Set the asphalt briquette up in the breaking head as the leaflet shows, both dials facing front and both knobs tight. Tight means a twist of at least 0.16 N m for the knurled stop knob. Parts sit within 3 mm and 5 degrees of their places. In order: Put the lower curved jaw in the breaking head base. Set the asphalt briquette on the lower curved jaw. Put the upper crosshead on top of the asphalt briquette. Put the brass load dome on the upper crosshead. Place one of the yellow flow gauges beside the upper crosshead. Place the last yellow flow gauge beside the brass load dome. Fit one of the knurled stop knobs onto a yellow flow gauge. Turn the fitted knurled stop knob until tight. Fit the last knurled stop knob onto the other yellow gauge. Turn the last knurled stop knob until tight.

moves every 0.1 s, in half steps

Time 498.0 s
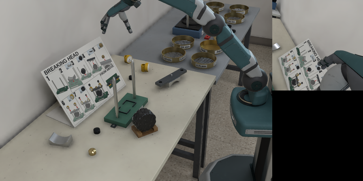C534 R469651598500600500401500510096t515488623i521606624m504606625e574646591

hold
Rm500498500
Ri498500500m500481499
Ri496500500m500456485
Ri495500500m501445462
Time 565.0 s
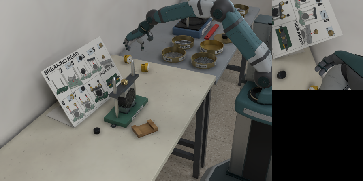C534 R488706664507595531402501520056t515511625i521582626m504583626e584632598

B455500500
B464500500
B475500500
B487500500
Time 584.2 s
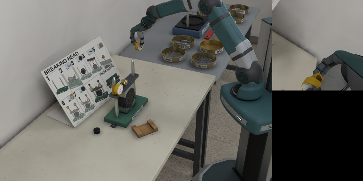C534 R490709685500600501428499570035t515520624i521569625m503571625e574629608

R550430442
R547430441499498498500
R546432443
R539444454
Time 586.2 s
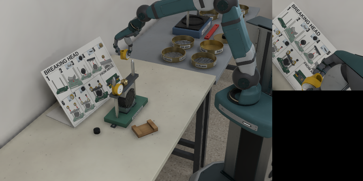C534 R472689616500600500408500540035t515520624i521569625m503571625e579615574

B504500522
R501500502
R501498504
hold
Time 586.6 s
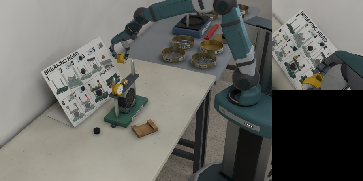C534 R470689610500600500407500536035t515520624i521569625m504571625e578615572

hold
R499500498
hold
hold
R504478499
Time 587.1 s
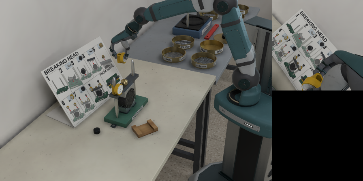C534 R470689610500600500407500536035t515520624i521569625m504571625e578615572

R509456495
R525442487
R541442477500498500500
R558452467
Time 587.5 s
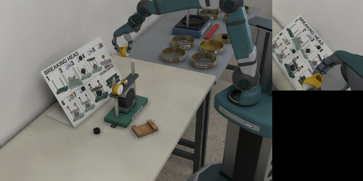C534 R475678607499600500407499536035t515520624i521569625m504571625e585613569

R564472465500498500500
R546504475
R523530488499498498500
R507528495
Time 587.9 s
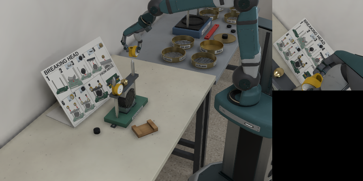C534 R485678602499600501406499534035t515520624i521569625m504571625e596611565

R501514497
hold
hold
hold
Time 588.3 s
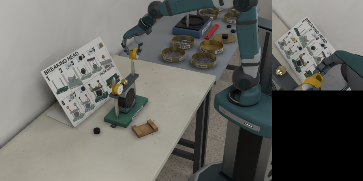C534 R485680602500600500406500534035t515520624i521569625m504571625e595611565

R500502500
R499504498499500498500
R497510499
R500514500
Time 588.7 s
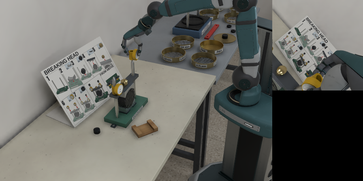C534 R485681601501600500406501534035t515520624i521569625m504571625e595611565

R500520500
R500522500
R500526500
R500528500
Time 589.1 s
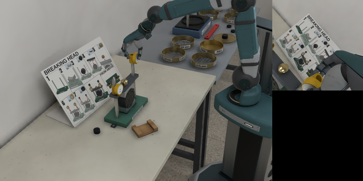C534 R485686601501600500406501534035t515520624i521569625m504571625e593611566

R502534499
R500538500
R500542500496504501500
R501542502494508502500
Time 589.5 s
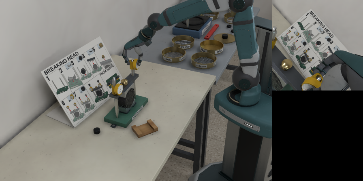C534 R485695601500600499406501535035t515520624i521569625m504571625e591612567

R501538502494510502500
R500532500495510504500
R500526500
R501518502
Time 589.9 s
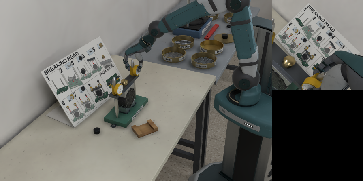C534 R485702601498600495409500541035t515520624i521569625m504571625e589612568

hold
hold
hold
R500502500t501512498i499493499m501495499
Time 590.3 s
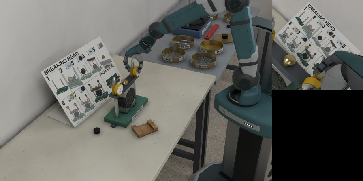C534 R485703601498600496409500541035t515520624i521569625m504571625e588612568

Rt500504500i500498500m500498500
Rt500499500i500501500m500501500
Rt500497500i500503500m500503500
Rt500495500i500505500m500505500
Rt500491500i500513500m500511500
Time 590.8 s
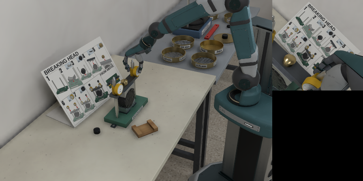C534 R485703601498600496409500541042t515517624i521572626m504574625e588612568

Rt500494500m500508500
Rt500497500i500506500
hold
Rt501501500
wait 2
R499496498
